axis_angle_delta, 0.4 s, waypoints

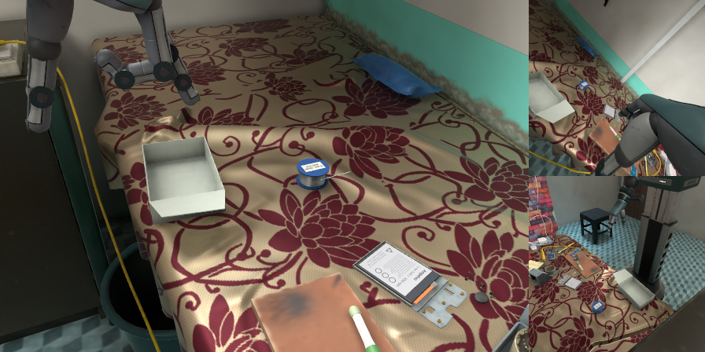R 401 21 276, 0 1 -100, 100 1 0, 72, tips 15 -12 123, 16 105 124, 6 44 79. Camera 378 -315 424, 33 76 -56, 92 -40 1

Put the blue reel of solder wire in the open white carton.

position: 1.5 1.0 -0.5; rotation: -0.34 -0.09 0.94 3.2; gripper: 6.4; thumb: 0.0 0.6 0.1; index: -0.1 -0.4 0.1; middle: 0.0 0.0 -0.5
